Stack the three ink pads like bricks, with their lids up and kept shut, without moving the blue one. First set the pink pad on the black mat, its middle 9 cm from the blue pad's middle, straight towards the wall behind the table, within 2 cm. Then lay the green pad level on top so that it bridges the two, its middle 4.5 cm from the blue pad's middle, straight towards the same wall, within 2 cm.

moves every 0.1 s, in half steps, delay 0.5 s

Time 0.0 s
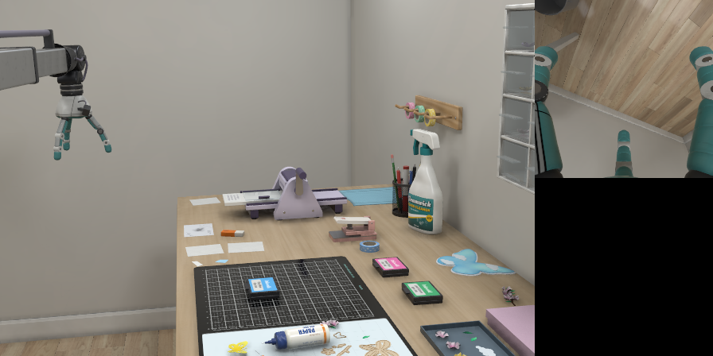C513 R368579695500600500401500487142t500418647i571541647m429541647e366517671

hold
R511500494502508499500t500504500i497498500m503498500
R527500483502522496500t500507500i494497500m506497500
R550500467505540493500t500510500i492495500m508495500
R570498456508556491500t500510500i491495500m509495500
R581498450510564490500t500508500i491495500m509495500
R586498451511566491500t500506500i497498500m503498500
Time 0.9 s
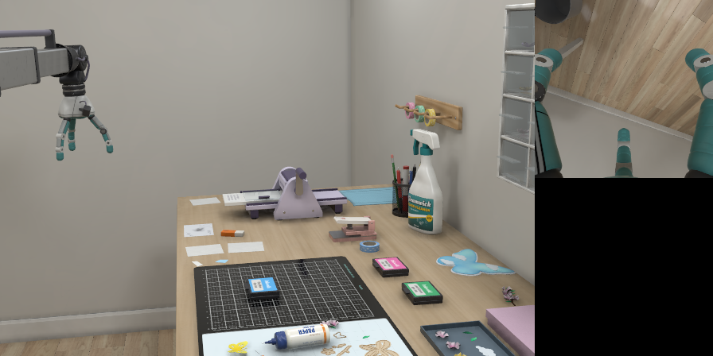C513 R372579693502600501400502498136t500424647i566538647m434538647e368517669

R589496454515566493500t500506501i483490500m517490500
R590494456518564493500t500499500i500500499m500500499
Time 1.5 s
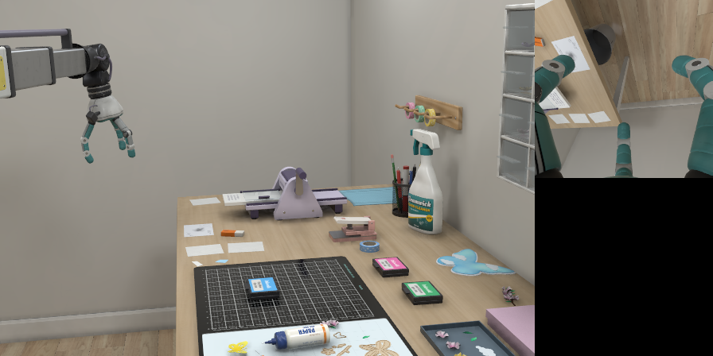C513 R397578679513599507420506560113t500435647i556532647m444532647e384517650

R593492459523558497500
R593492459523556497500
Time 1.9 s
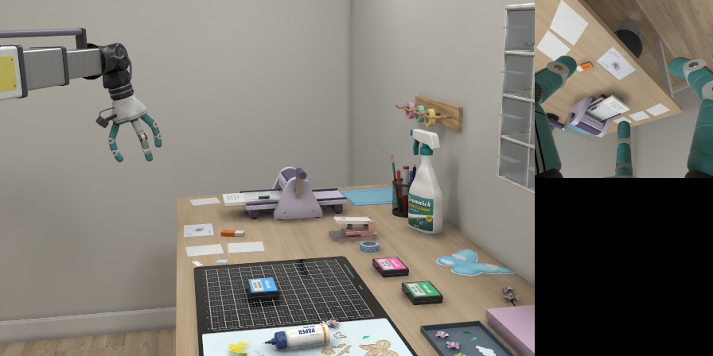C513 R419577668523597513462497593109t500437647i554531647m446531647e396517638

R591490457526554500500
R590488456526552500500
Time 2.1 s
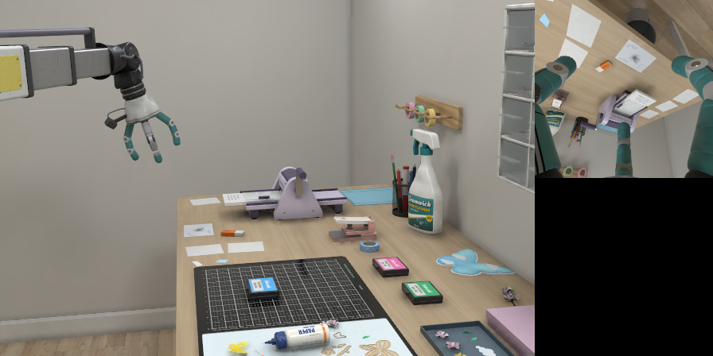C513 R429576664527595515484490598111t500436647i555532647m445532647e403517632

R592488454526550500500
R592488454527550501500
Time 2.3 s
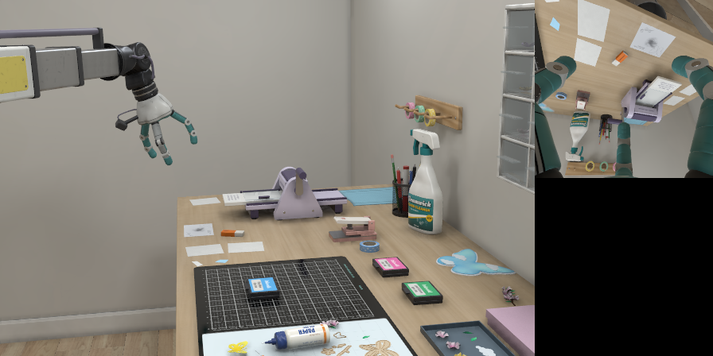C513 R437575660530594517499483599112t500436647i555532647m445532647e409517627

R592488454530550502500
R589488454530548502500
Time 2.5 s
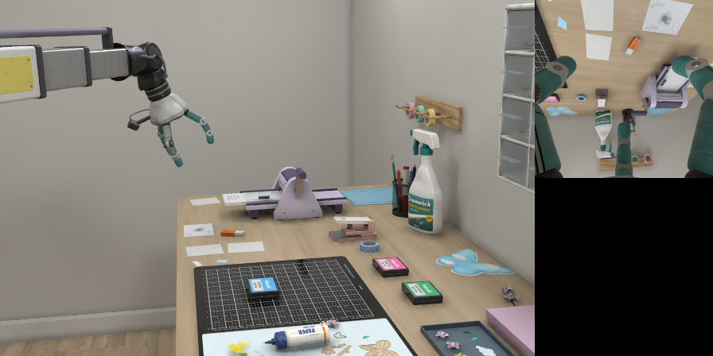C513 R450574654534592519524472593112t500436647i555532647m445532647e416517622

R588488452528546503500
R588486450528546503500
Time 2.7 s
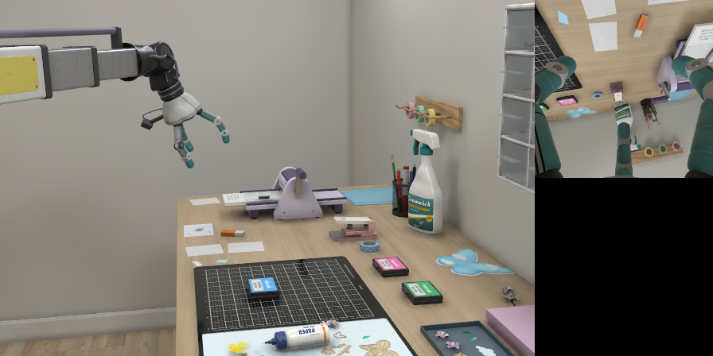C513 R457573651537591520537466586112t500436647i555532647m445532647e422517616

R588486450531546503500
R588486450531544503500
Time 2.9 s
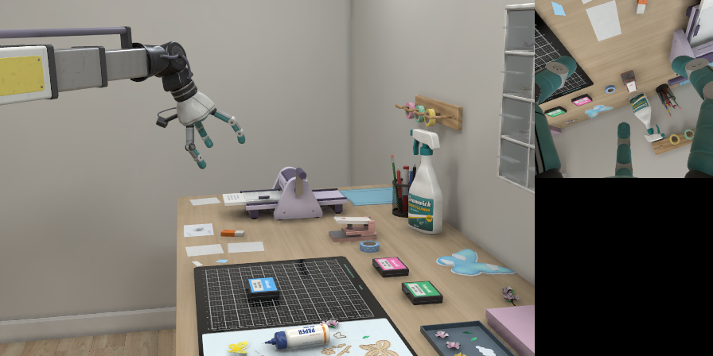C513 R467572646541589522553458574112t500436647i555532647m445532647e429517611

R587488448531542503500
R585486447532542505500
